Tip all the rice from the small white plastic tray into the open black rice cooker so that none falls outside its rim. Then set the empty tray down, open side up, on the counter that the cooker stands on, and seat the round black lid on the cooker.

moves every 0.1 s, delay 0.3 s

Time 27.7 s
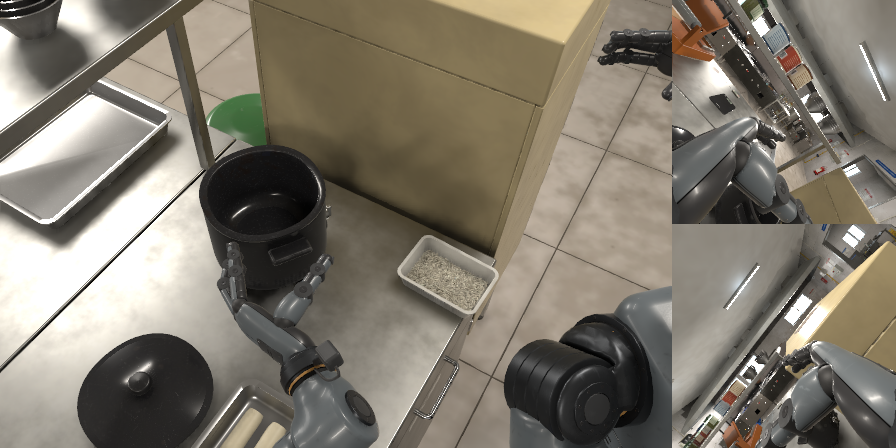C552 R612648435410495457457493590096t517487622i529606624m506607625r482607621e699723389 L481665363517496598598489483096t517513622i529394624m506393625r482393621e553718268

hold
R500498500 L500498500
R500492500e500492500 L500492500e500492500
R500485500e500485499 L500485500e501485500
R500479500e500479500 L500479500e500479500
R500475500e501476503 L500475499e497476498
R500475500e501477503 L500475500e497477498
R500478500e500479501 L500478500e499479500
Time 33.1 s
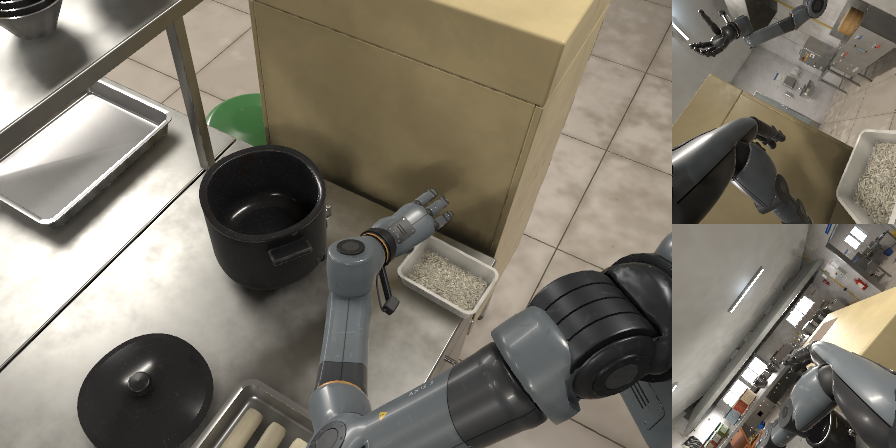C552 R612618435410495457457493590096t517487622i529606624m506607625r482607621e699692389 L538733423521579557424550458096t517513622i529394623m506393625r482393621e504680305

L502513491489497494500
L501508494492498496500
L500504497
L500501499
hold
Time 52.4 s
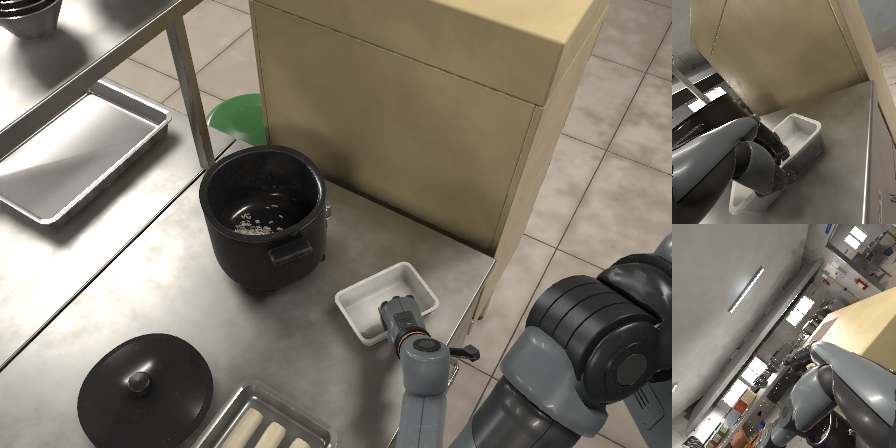C552 R612618435410495457457493590096t517487622i529606624m506607625r482607621e699693389 L532773398497596528524527407001t517462623i525441623m506446623r487450619e522689287

L499481497t500519501i502481501m500485501r498480501
L494473496499499501500t500518500i502481500m500484500r498480501e481479497
L489469494498497501500t500518500i502481500m500483501r498479500e477473497
L477470491497495502500t500518500i502482500m500481501r498481500e478469496
L465472490497493503500i501490500m500484500r499487500e479467496
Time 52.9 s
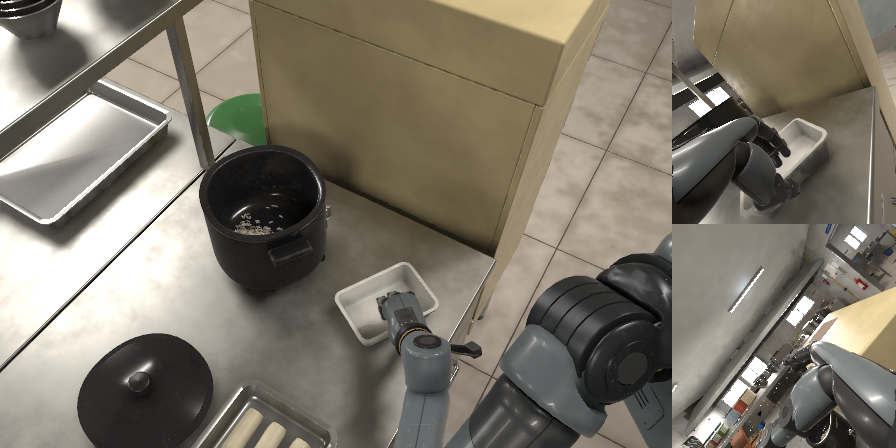C552 R612618435410495457457493590096t517487622i529606624m506607625r482607621e699693389 L532767397497596527524527407036t517479624i526423625m506430624r485430621e519685286

L458475490496492504500i500497500r499493500e480466498
L455477490495491504500i500502500e482466500
L453481490495490504500i500503500e484467502
L451486490495490505500i500502500e487471503
L450492490495490505500e490477504
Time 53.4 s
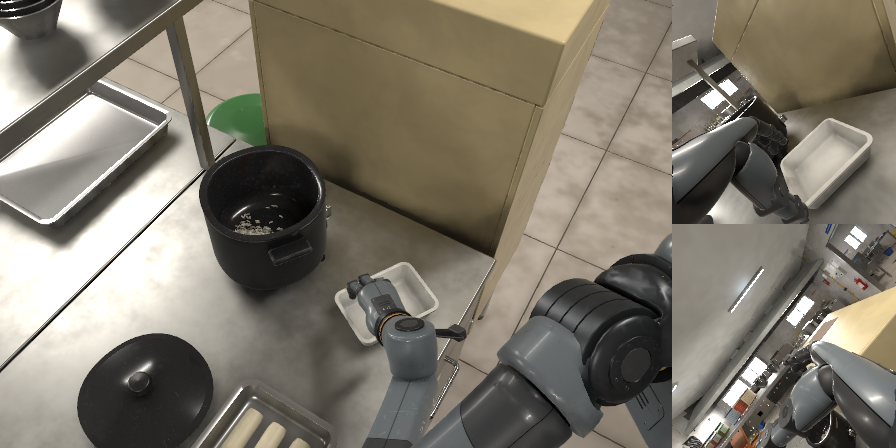C552 R612618435410495457457493590096t517487622i529606624m506607625r482607621e699693389 L516751392490597521532523408083t517503624i528401625m506405625r483404621e507668284

L449496489495490505500e492482505
L448499488495490505500e492484507
L449500489494490505500e493489508
L449500490494490505500e493492510
L449500489495490505500e493494512
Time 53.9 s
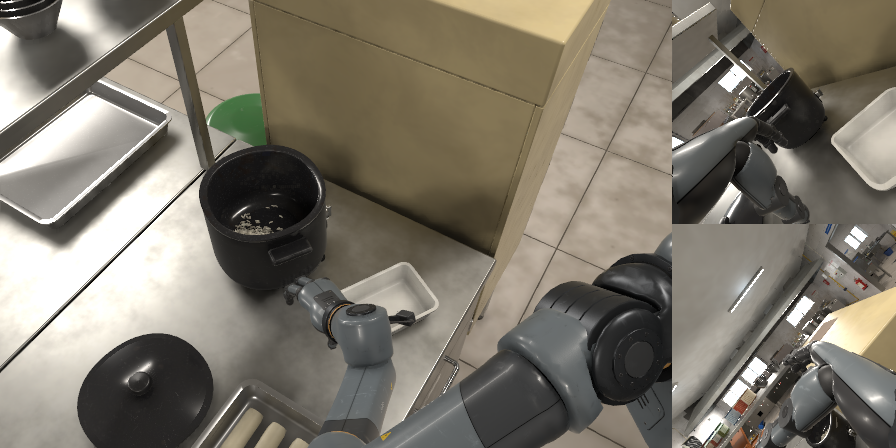C552 R612618435410495457457493590096t517487622i529606624m506607625r482607621e699693389 L489745386480597509547518414083t517503624i528404625m506403625r483404621e500654286

L448500489495489505500e493494512
L448501489495489505500e494498512
L448502489495490505500
L449504489495490505500
L451507489495490504500
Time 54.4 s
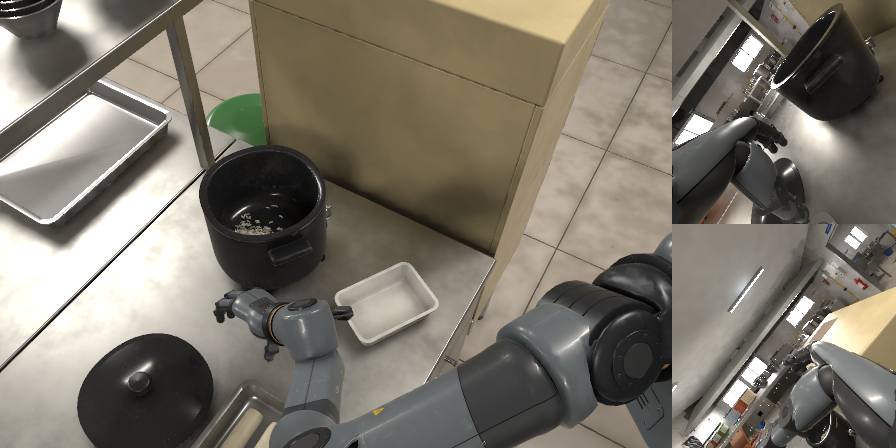C552 R612618435410495457457493590096t517487622i529606624m506607625r482607621e699693389 L460745380471596495562515423083t517503624i528404625m506403625r483404621e496649291

L454509490495491504500
L459510491495492504500
L465509493496493504500
L470508494497494503500e499515515
L475508494498495503500
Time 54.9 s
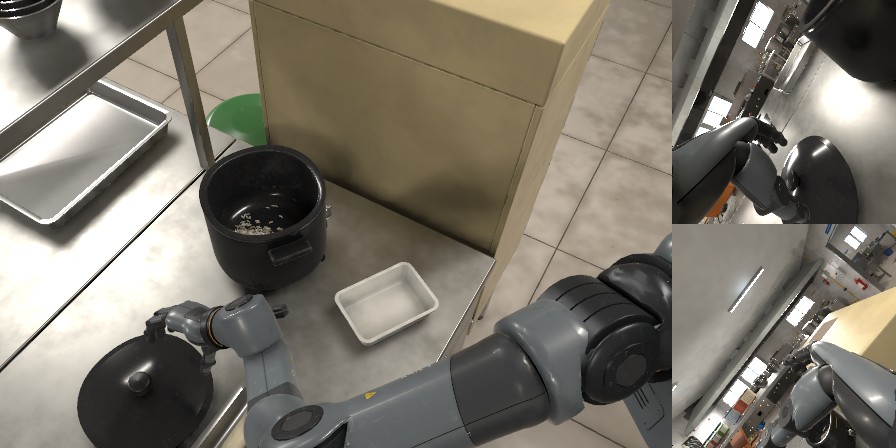C552 R612618435410495457457493590096t517487622i529606624m506607625r482607621e699692389 L433748373466592480574513434083t517503624i528404625m506403625r483404621e494654298

L480505496498497502500
L486504497498498501500
L492502498499498501500
L498501499500499501500
hold
